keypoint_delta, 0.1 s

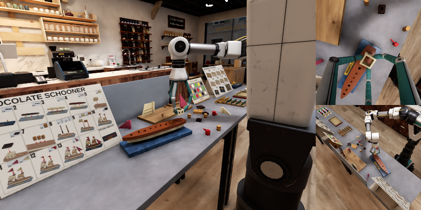R 92 258 734, 1 100 0, 55 0 -84, 41, tips 0 -26 198, 24 13 199, -24 14 199. Base. Camera 386, -1 30 95, 100 3 0

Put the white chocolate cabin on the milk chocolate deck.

R501502501507501487490501512t500507499i484495496m515494496 B500500500
